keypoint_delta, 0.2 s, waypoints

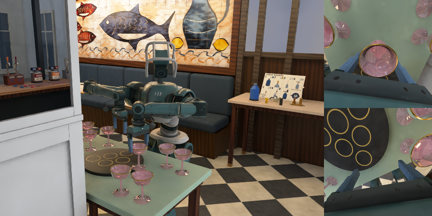R -250 525 1623, 0 100 0, -62 0 79, 110. L -111 528 1331, 0 100 0, -71 0 -70, 93. Base. Camera 1512, 0 23 97, 100 -2 0

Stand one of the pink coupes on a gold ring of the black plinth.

R466497539497501497505500503 L466496545495501517504500488 B500500500
